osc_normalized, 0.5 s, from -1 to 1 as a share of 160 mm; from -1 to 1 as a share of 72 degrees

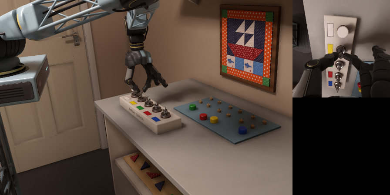R 545 227 104, 0 0 -100, 96 29 0, 13, tips 0 -20 175, 30 100 175, 0 16 177, -30 108 170. Base. Camera 351 -1066 541, 15 93 -35, 98 -19 -8

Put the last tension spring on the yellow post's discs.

[-0.001, 0.000, -0.070, 0.000, 0.000, 0.000, 1.00, 0.000, 0.000, 0.000, 0.000, 0.000, 0.000, 0.000, 0.000, 0.000, 0.000, 0.000, 0.000, 0.000, 0.000, 0.000]
